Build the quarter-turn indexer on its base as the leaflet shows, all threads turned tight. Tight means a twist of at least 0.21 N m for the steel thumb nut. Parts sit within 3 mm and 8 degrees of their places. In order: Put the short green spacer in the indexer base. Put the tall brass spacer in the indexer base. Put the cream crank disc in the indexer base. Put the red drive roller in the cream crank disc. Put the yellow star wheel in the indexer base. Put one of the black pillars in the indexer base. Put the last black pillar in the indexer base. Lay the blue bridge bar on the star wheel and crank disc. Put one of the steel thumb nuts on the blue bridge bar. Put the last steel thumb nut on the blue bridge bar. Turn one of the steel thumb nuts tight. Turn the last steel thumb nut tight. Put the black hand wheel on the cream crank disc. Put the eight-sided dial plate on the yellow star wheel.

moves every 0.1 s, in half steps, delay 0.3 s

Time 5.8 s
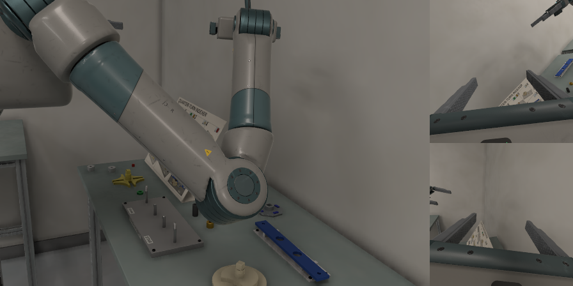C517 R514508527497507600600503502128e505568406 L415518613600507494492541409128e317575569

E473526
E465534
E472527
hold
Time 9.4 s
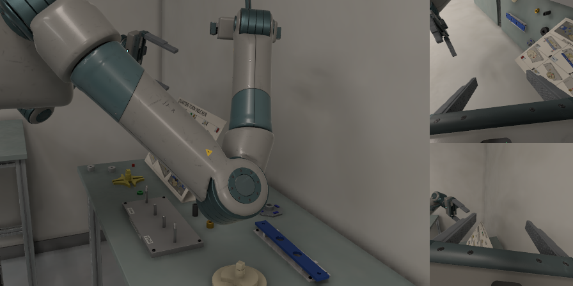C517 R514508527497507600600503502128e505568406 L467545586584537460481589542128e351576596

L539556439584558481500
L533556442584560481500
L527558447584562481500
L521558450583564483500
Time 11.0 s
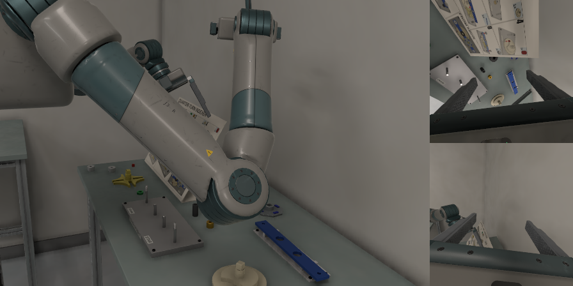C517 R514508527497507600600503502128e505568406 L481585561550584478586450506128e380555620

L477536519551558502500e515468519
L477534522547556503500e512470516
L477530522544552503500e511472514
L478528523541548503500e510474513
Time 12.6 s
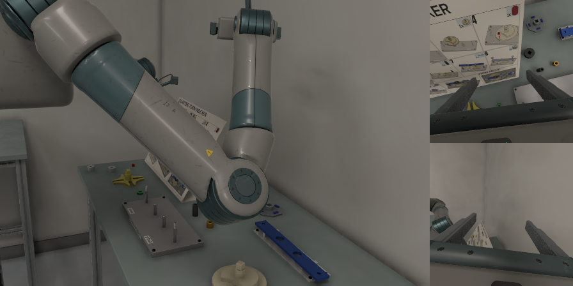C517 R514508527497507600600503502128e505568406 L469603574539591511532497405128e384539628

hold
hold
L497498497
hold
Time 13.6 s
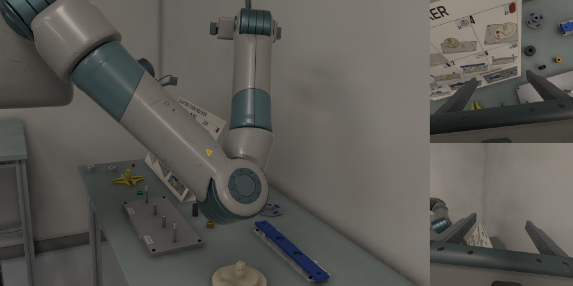C517 R514508527497507600600503502128e505568406 L468603574539591512529500404128e384538628

L483512497500500497460
L466528493503500494460
L444550493505500490460
L428564491505500487460
L418576489505500485460
L414582487503502483485
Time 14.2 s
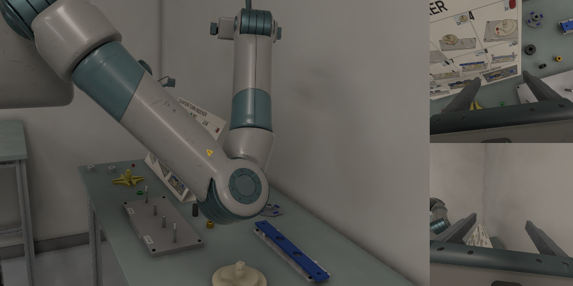C517 R514508527497507600600503502128e505568406 L466606574540591512529500404095e382539628

L414584487503502483500
L418582489505502485500
L435578490505502487500
L455572493
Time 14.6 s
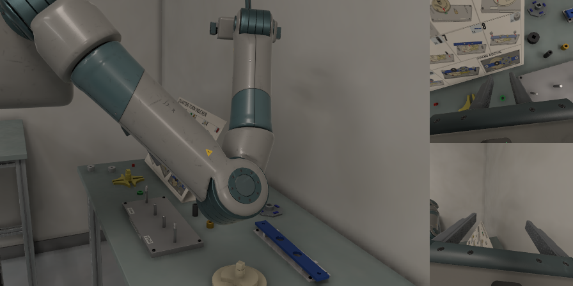C517 R514508527497507600600503502128e505568406 L452620572548586515529500404042e364543625

L475560494502500496500
L487548495
L494530497
hold
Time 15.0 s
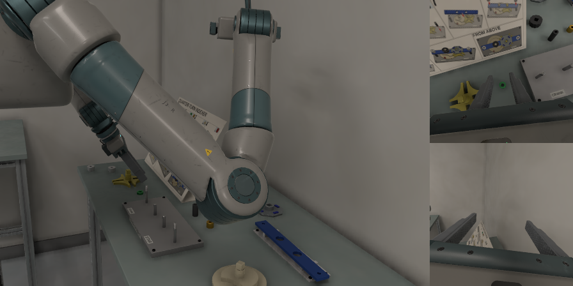C517 R514508527497507600600503502128e505568406 L442632571554583516528500404042e357546623

hold
hold
hold
hold
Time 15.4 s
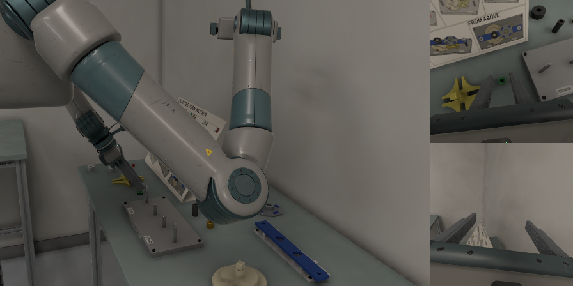C517 R514508527497507600600503502128e505568406 L441639571555582516528500404042e356549621

L500498500
hold
L500498500
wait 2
L503508500
L507520502
L508524500
L507520502
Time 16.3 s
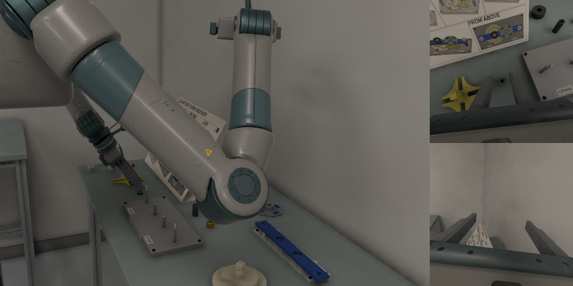C517 R514508527497507600600503502128e505568406 L441639571554582516528500404042e356549621

L503512500501500499500
hold
hold
hold
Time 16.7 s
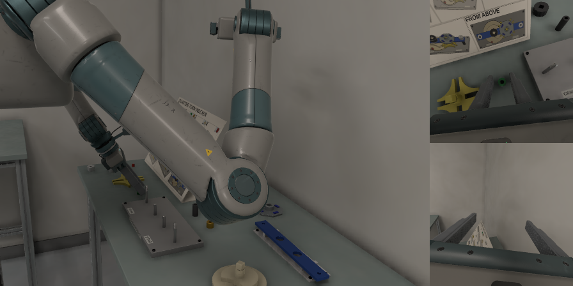C517 R514508527497507600600503502128e505568406 L442643572554582516528500404042e357550620

L499498499500500500460
L499498499500500500460
L499498499500500500473
hold
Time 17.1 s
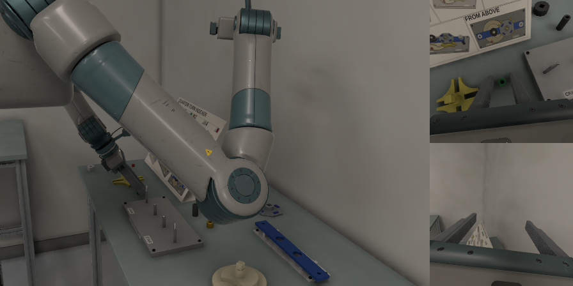C517 R514508527497507600600503502128e505568406 L442643572555582517528501404041e357551620

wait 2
L500476497
L504452493500502500500
L520428484500506500500
L539418469500512500500
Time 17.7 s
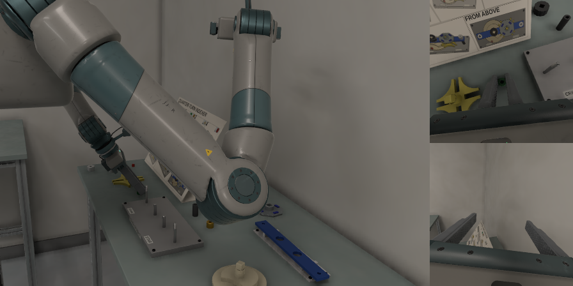C517 R514508527497507600600503502128e505568406 L442642572555582517528500404020e357551620

L561428445500518500500
L579444423500524500500
L579460403500528500500
L571470389499530499500
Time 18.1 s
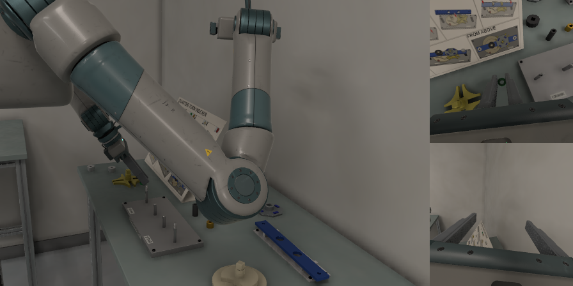C517 R514508527497507600600503502128e505568406 L446631569556582514524500403020e358548622

L550476376499532499500
L531482369499532499500
L510490370500532500500
L495498381500530500500
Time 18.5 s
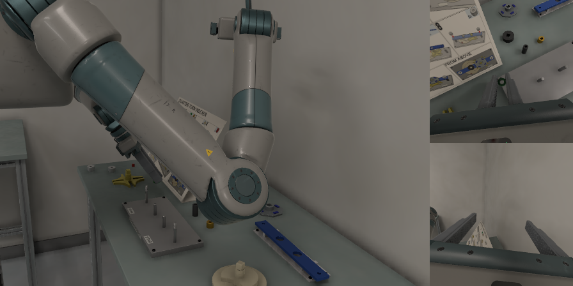C517 R514508527497507600600503502128e505568406 L460624550557582503506500400020e376558617

L490514408500522500500
L491526437
L493530466
L495524486
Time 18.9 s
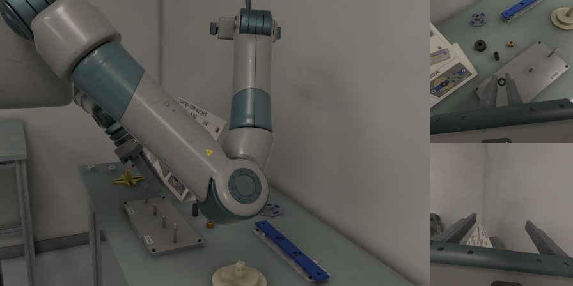C517 R514508527497507600600503502128e505568406 L461624529557582493488500401020e385567610

L496514496
hold
hold
hold
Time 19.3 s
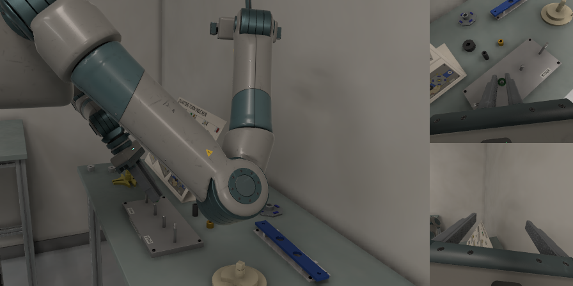C517 R514508527497507600600503502128e505568406 L461628525557582492487500401020e386570607

L499502501
L500504503
L500508503
L500512500
L499522499
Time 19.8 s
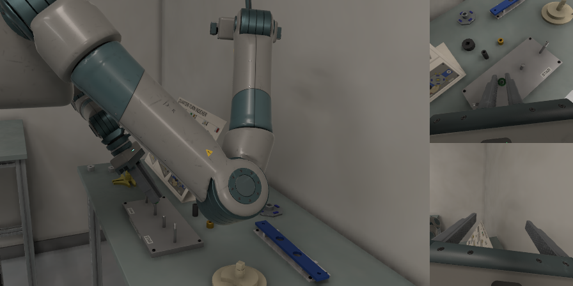C517 R514508527497507600600503502128e505568406 L461629526557582492487500401020e385570607

L499532499
L499538499
L497540500
L497532500
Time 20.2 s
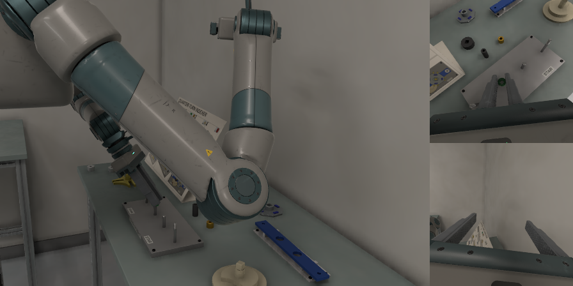C517 R514508527497507600600503502128e505568406 L461633526557582492487500401020e384571606

L497520500
L499510499
hold
hold
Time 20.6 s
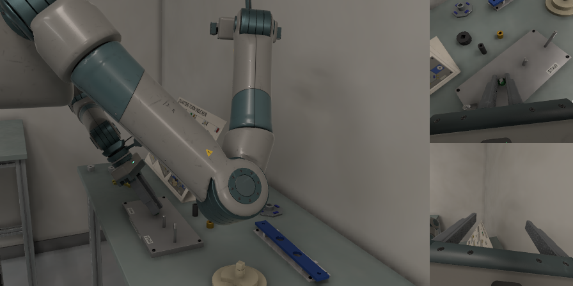C517 R514508527497507600600503502128e505568406 L461639526557582492487500401020e383572605

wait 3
L497500500
hold
hold
L497500500500500500522
hold
hold
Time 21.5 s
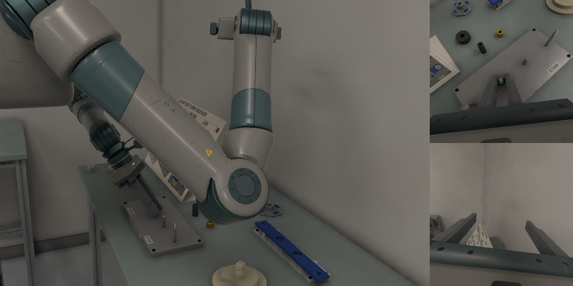C517 R514508527497507600600503502128e505568406 L461639526557582492487500401020e383572605

hold
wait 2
L499486499
L500464500
L510438496500502500500
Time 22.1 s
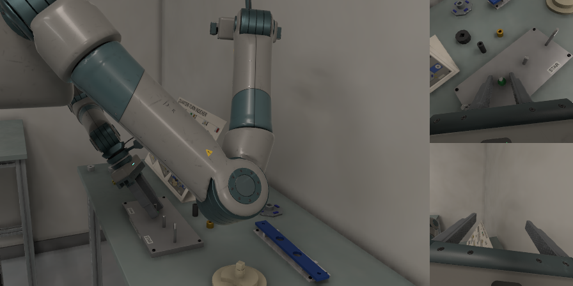C517 R514508527497507600600503502128e505568406 L461640526557582492487500401042e383572605

L526418492500504500500
L554424485500508497500
L587450479500510497500
L613476474500514497500
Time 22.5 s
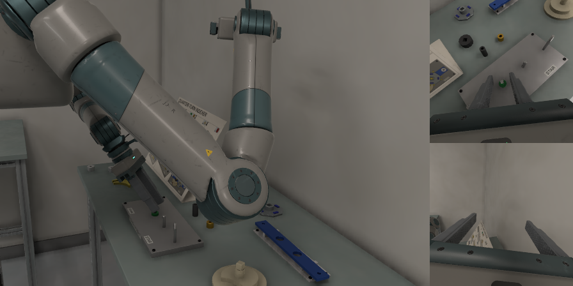C517 R514508527497507600600503502128e505568406 L462631526557582492486500401042e386570607

L625492470499516496500
L625498470499516496500
L620504470499516496500
L600518475499514496500
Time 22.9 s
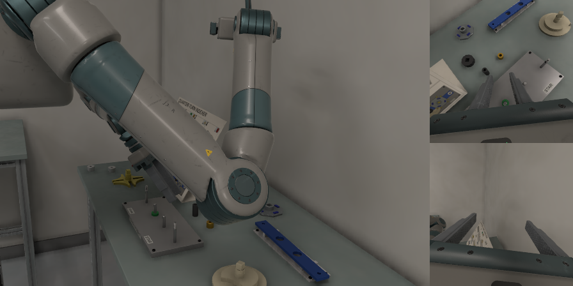C517 R514508527497507600600503502128e505568406 L480625522558581487478500402042e401568605

L568540482
L536554491
L513554496
L501540499
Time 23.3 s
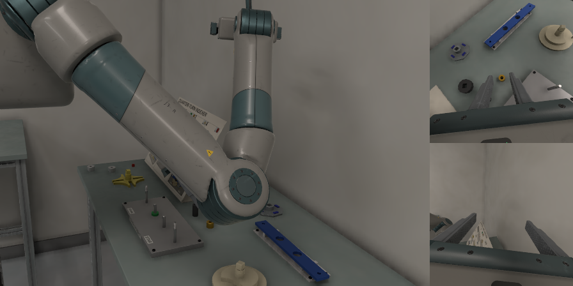C517 R514508527497507600600503502128e505568406 L498628517558579482471500404042e414567601

hold
hold
hold
hold
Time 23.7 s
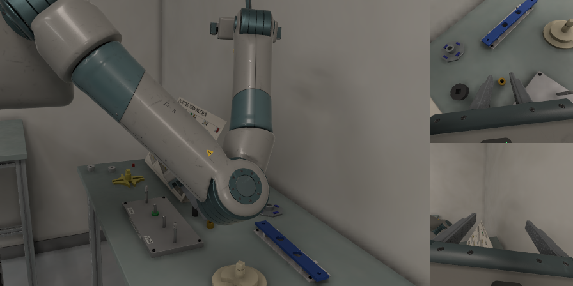C517 R514508527497507600600503502128e505568406 L500636517558579482470500405042e414569599

L503514500
L507530499
L509536497
L507530499
L503518500
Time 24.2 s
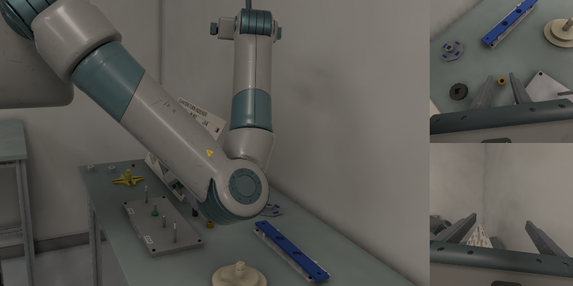C517 R514508527497507600600503502128e505568406 L500637517558579482470500405042e414569599

hold
hold
hold
L499498499501500499460
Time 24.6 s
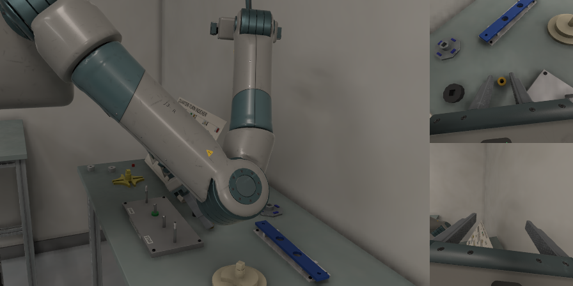C517 R514508527497507600600503502128e505568406 L502642517558579482470500405042e414571597

L499498499501500499460
L499498499500500500466
hold
hold
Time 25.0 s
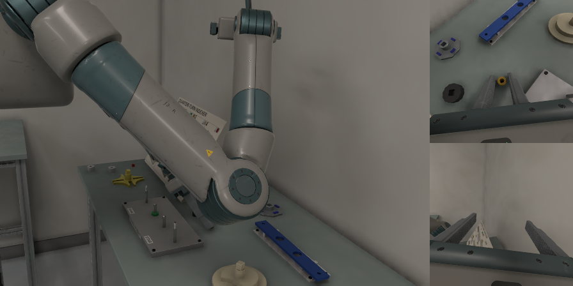C517 R514508527497507600600503502128e505568406 L502643517558579482470500405021e414571597

hold
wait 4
L497478500
L494454500
L486428497
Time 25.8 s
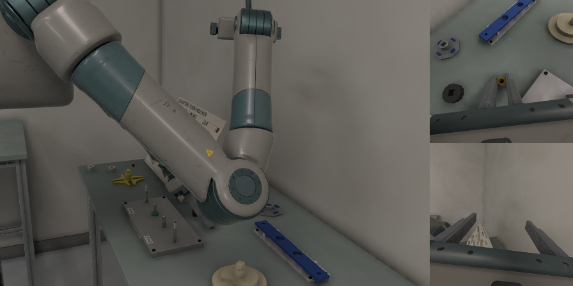C517 R514508527497507600600503502128e505568406 L502643517558579482470500405020e414571596

L471416492
L441424484
L414438476
L395454470
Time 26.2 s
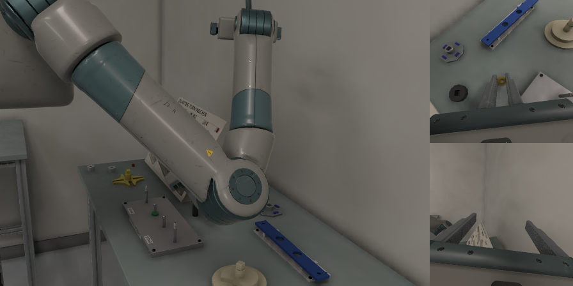C517 R514508527497507600600503502128e505568406 L500635516558579482470500405020e415569598

L388468468
L389480467e444532490
L400492470e444534487
L426510477e452528487
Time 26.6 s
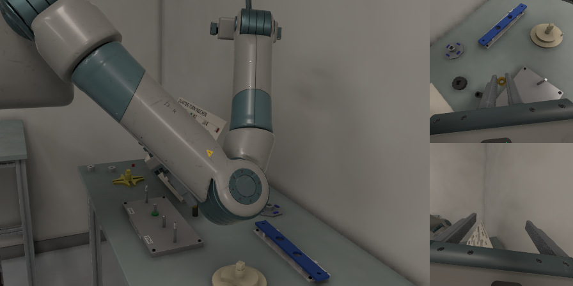C517 R514508527497507600600503502128e505568406 L486624512558579482470500405020e411569601

L454526486e465520492
L476530492e478512494
L489526497e487506498
Le494502500
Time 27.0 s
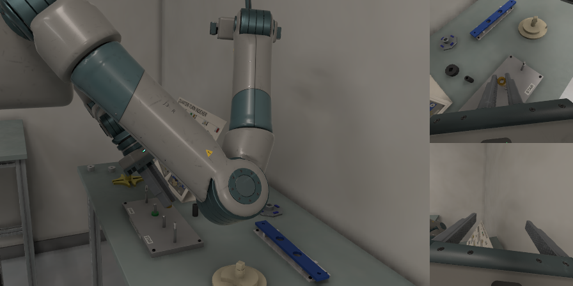C517 R514508527497507600600503502128e505568406 L470625508558579482470500405020e401575599

L497508500
hold
hold
hold
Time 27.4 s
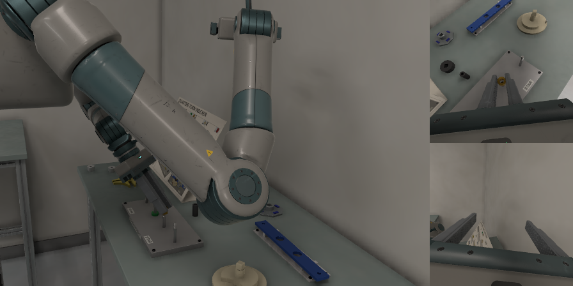C517 R514508527497507600600503502128e505568406 L469628507558579482470500405020e399576598

L499500499
L499504499
L499508499
L499512499
L499522499
L499532499
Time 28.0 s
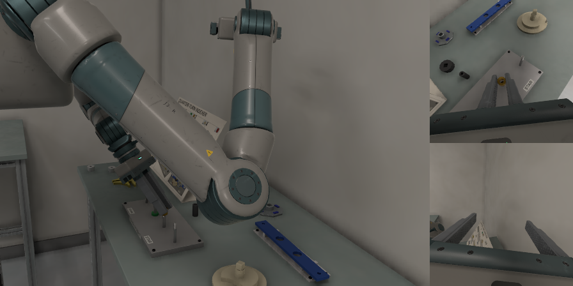C517 R514508527497507600600503502128e505568406 L469629507558579482470500405020e398576598

L499540499
L497540500
L497532500
L499520499
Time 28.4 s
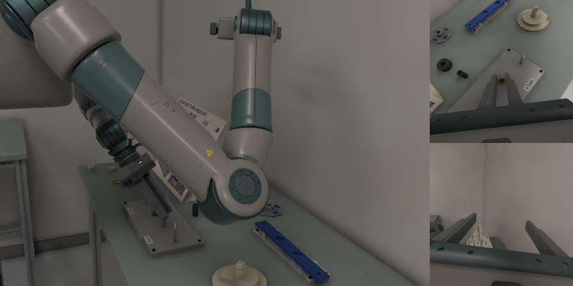C517 R514508527497507600600503502128e505568406 L469633507558579482470500404020e397577597

L499508499
hold
hold
L499500499500500500517
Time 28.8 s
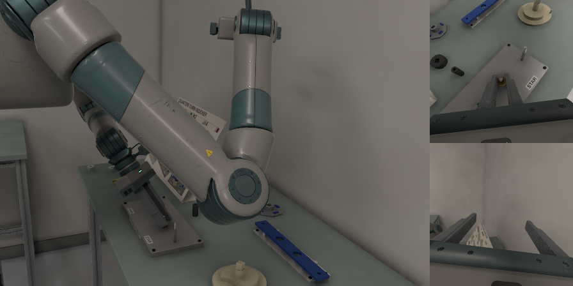C517 R514508527497507600600503502128e505568406 L469639507558579482470500405020e396578597

hold
hold
hold
hold
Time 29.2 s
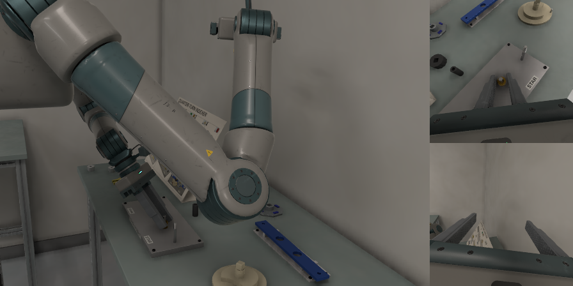C517 R514508527497507600600503502128e505568406 L469639507558579482470500405038e396578597

hold
L497494500
L497474500
L497450506
L494430522500496500500
L489424546499488501500
L482436580498478504500
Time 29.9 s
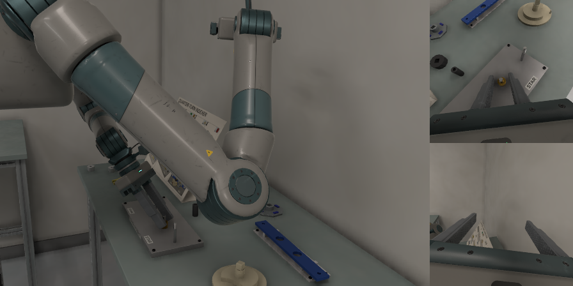C517 R514508527497507600600503502128e505568406 L469637507558579482470500405037e396578597

L475452611500470506500
L471466629500466508500
L469472636498464507500
L467472640498462507500
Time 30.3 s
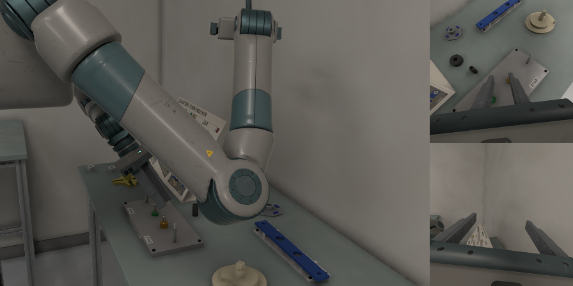C517 R514508526497507600600503502128e505568406 L467625516558580486478499402037e395573602

L467472640500462508500
L467472640500462508500
L467472640500462508500
L466472639500462508500
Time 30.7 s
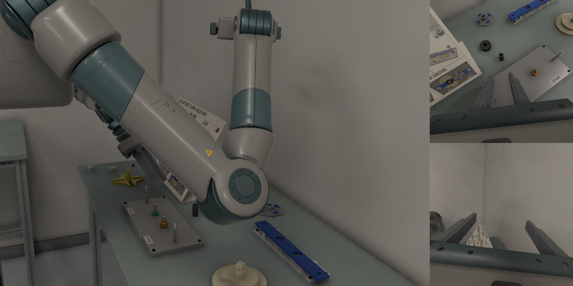C517 R514508527497507600600503502128e505568406 L461620543556583499502497400037e381559617

L466472639500462508500
L466472639500464508500
L466472639498464510500
L465470638497464508500
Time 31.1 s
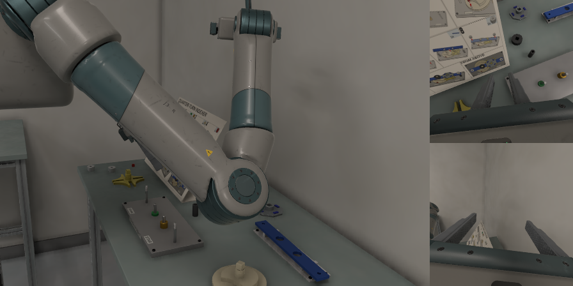C517 R514508527497507600600503502128e505568406 L457616564551586509522497402037e372548624

L466470636498462507500
L466472633500464508500
L468474626500466508500
L473476608500470506500
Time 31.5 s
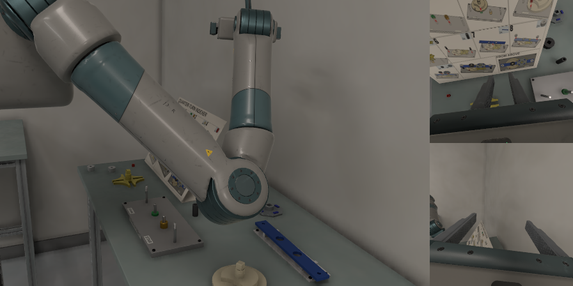C517 R514508527497507600600503502128e505568406 L451611589543588518542497409037e361532630

L478480584500476506500
L486486549
L492492524
hold
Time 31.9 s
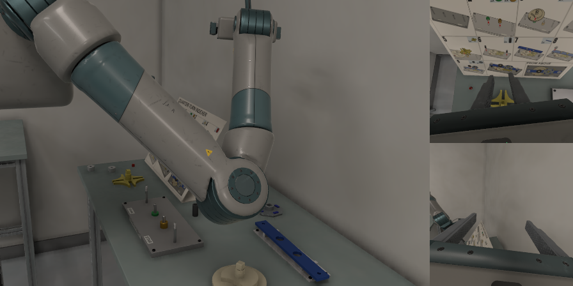C517 R514508527497507600600503502128e505568406 L446607611535590525561499420037e352517632

hold
hold
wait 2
L499498496
L500498494
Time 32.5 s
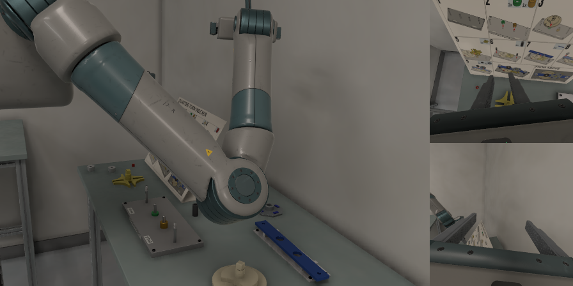C517 R514508527497507600600503502128e505568406 L445606614533591526562500422037e351515632

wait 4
R496498496
R490496495501496499500
R480492497504494499500e502496493
R470488498507490499500e502494487
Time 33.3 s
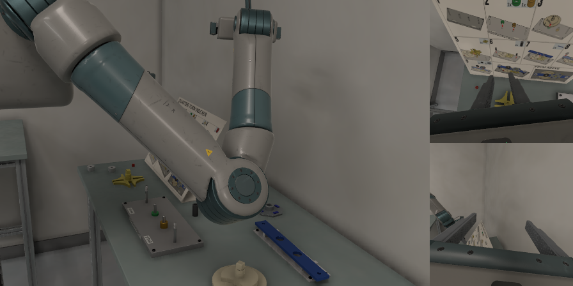C517 R514508527497507600600503502128e505568406 L445607614533591526562500422037e351516632

R461482496511486498500e503492483
R452478496514482498500e503492480
R445474491516478499500e505490476
R441470490518476502500e505486473
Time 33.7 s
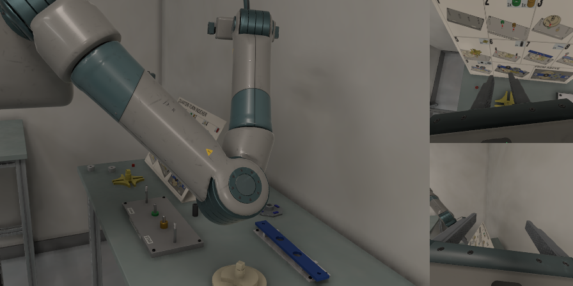C517 R511507527494505600600503505128e505567405 L445606614533591526562500422037e351516632

R440466485523476504500e505484468
R444460481525478506500e504484463
R450458476527480511500e504482461
R460454472528484515500e503480459
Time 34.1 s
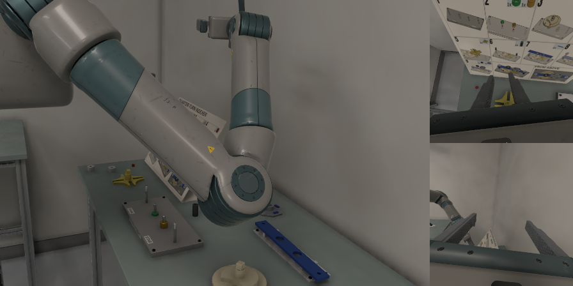C517 R501502526481495598598501519128e506565399 L445606614533591526562500422037e351516632

R475454471528490521500e501478455
R492456471527496526500e500478453
R515462472526502531500e500476453
R536474474522510535500e499476452
